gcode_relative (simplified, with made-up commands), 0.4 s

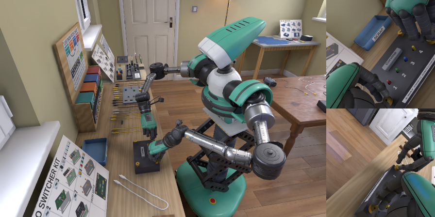R 454 -34 84, 1 0 -100, 1 100 0, 5, tips 15 37 125, 24 57 125, 7 57 125, -10 40 66, -21 39 59. L 484 130 84, 0 0 -100, -83 56 0, 5, tips 15 -37 125, 24 -57 126, 6 -56 125, -10 -40 66, -21 -39 60. Base. Camera 713 768 805, -31 -78 -54, -93 37 1

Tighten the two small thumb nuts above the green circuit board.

T1 G91 G1 X2.3 Y0.9 Z-0.3 A-0.4 B-0.3 C45.0 S4.7
T2 G91 G1 X1.3 Y-2.1 Z0.7 A-0.6 B0.0 C45.0 S5.0
